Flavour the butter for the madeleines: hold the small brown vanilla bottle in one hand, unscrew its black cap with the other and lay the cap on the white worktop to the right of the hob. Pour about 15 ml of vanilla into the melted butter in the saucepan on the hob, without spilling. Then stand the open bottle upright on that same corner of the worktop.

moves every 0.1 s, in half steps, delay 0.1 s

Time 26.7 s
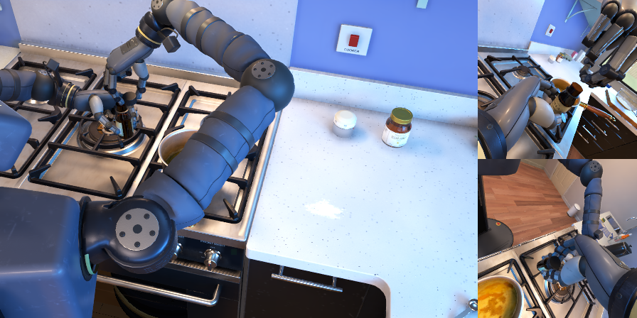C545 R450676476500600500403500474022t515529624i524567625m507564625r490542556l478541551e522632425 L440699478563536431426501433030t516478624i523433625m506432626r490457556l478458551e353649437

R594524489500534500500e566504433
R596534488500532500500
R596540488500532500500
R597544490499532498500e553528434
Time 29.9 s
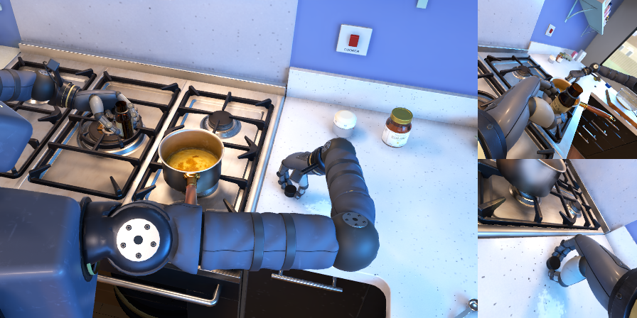C545 R544737466500600500441500581028t515526624i524570625m507566625r490543556l478542551e553667373 L441699478563536431426501433030t515478624i523433625m506432626r490457556l478458551e353649437

R498492501t500483500i500516500m500517500r500498504l501497503
R498486501501500502500t500482500i500517500m500519501r500499503l500498505
R498478501500502504500i499511500r500499506l500499503 L502496499502500499500
R497470499497504510500l500500502 L507494502506500500500
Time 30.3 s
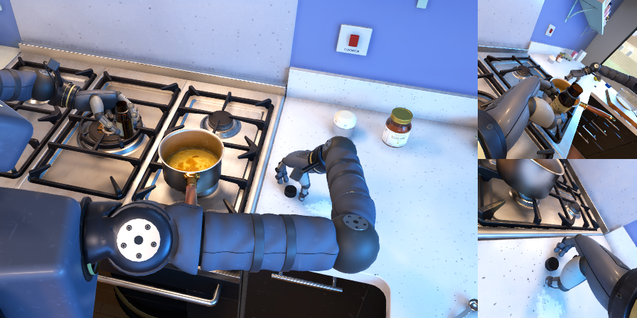C545 R543734466499600500442499581065t515507625i524588625m507586626r490541561l478539555e552668372 L441699478563536431426502433030t515478624i523433625m506432626r490457556l478458551e353649437

R496466501496508517500r500499505l500501503 L517492504511498500500t503478495i499509498m500511496
R496466501496512523500r500500502 L524490506516498498500
R496468501494514528500r500500502l500500503 L533486508523498497500
R494472500493514531500 L541482512529496497500
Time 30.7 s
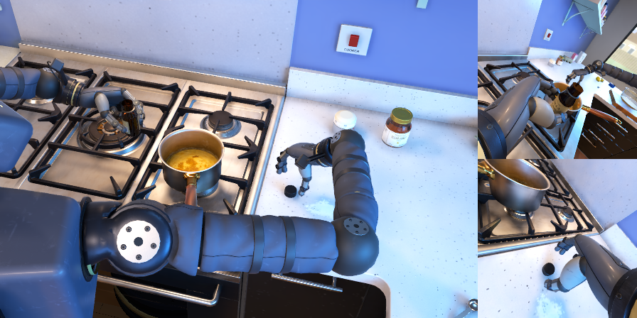C545 R542726466479598496451492587068t515505624i523588625m507588626r490540565l478539559e552668372 L447697480564545438427513433030t516477625i523433626m507432626r490457556l478458551e355648437

R493472503492514533500 L548478513533496496500e506504500
R494472502492516533500l501500501 L550478512535496497500e501518504
R493472503494516533500 L549480515537494496500e506518504
R492476501494516533500 L548482513537494496500e510516503
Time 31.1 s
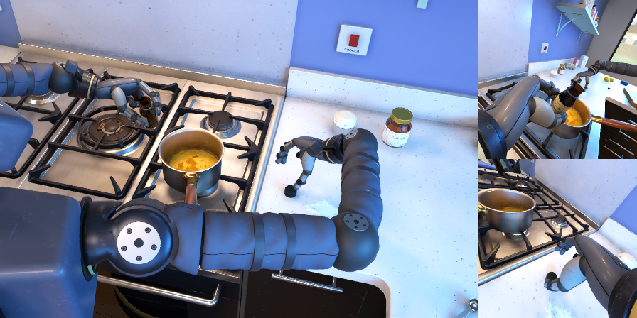C545 R540721467457590495462487592068t515505624i523588625m507588626r490540566l479539560e552668373 L457693483567557452429530436030t516477625i523433626m507432626r490457556l478458551e357650437

R491478499492516533500 L545486510537496496500e512516502
R489480500492516533500 L540490510537498496500e516516502
R487482501493516531500e499518492 L536496509535498497500
R487484501493514531500e496532491 L531502507535498497500
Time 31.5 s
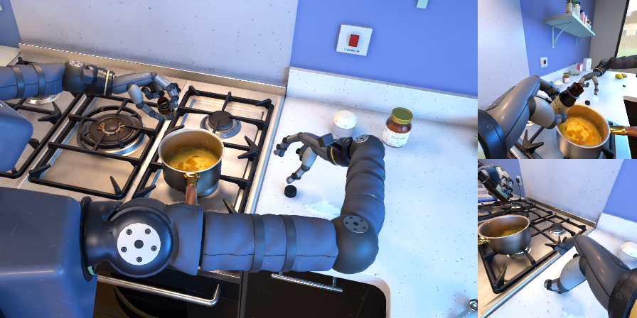C545 R537716467436577497477485596068t515505624i523588625m507588626r490540566l479539560e552670372 L467692486569566471431548446030t516477625i523433626m507432626r490457556l478458551e360654437

R486484501494514533500e493544488 L526506505537498496500
R486484501494516533500e490552485 L523510504537500496500
R485486500492516533500e487556484 L522514502535500497500
R483486500492516533500e484562487 L520514503535500497500
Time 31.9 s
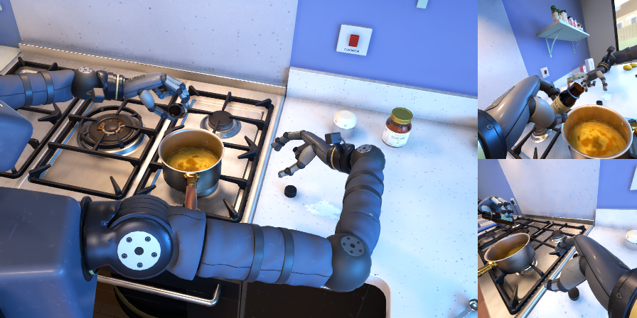C545 R532711468417556502494488599068t515505624i523588625m507588626r490540566l479539560e550680369 L473695489571570493433564464030t516478625i523433626m507432626r490457556l478458551e362660437

R483486500494516533500e481562484 L520512501533500496500
R485486500494516533500e483550483 L518510502531500496500
R483486500494516533500e486536482 L515508500527500498500
R483486500493514531500e484538481 L511506500521500498500t501478494i499512497m499512496e508510499
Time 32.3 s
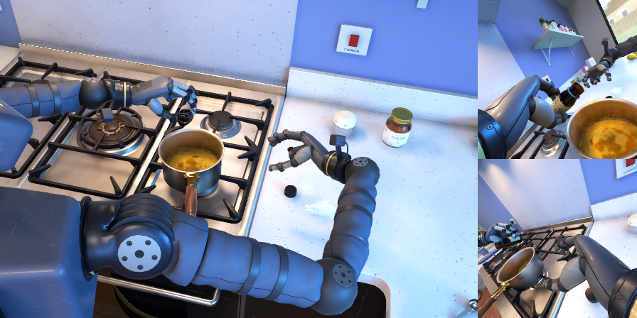C545 R529708468407536509507493599068t515505624i523588625m507588626r490540566l479539560e546691365 L477697490572569507434571478030t516478625i523433626m507432626r490457556l478458551e364666437

R485488500494514528500e480542482 L506504500512500497500e506502500
R487488501495512526500e483532483 L503502501506500500500
R491492499497508519500e489518489
R493494498497504510500e494510491 L500498500502500499500
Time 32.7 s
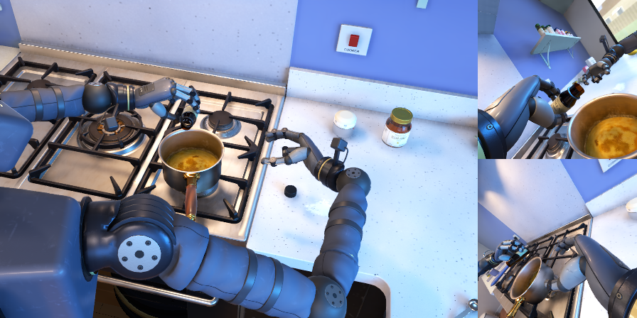C545 R526705469403518517517499599068t515505624i523588625m507588626r490540566l479539560e543698362 L478698490572568512434573482030t515478625i524434626m506433625r490457556l478458551e365666437

R496498500498502505500
hold
hold
hold
